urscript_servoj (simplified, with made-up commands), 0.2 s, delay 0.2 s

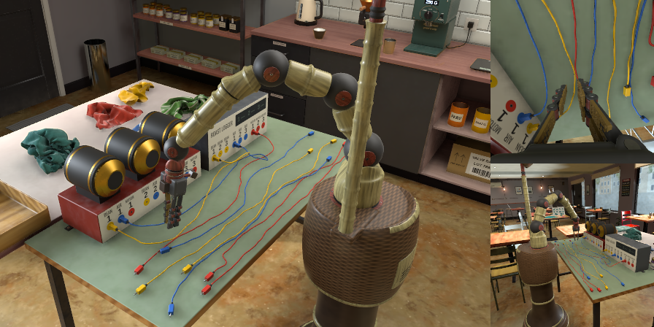R joints -37 26 36 77 12 35 -54, 535 423 83, 2 17 -99, -99 16 0, 24. Torso joints 307. Base. Camera -507 1333 1135, 53 -68 -51, -78 -62 1
servoj([-0.6461, 0.4479, 0.6227, 1.3474, 0.2106, 0.6080, -0.9348])
rq_move(210)
set_torso([0.307])
set_base([0.000, 0.000, 0.0000])

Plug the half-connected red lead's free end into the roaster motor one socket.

servoj([-0.7756, 0.5896, 0.5529, 1.1876, 0.2094, 0.6991, -0.9663])
set_base([0.000, 0.000, 0.0001])
